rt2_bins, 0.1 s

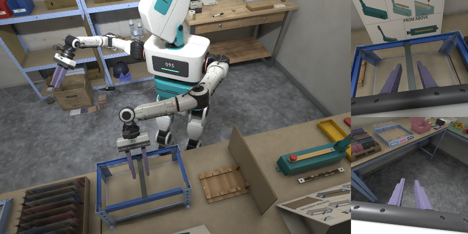R 391 -607 1106, 75 -18 -64, -24 -97 0, 28. L 671 73 1029, 52 37 -77, 58 -82 0, 46. Base. Camera 973 380 1835, -60 -27 -75, -37 93 -4

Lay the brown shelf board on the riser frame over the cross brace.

0 128 128 128 128 128 128 199 121 139 133 128 128 128 185 128 128 128
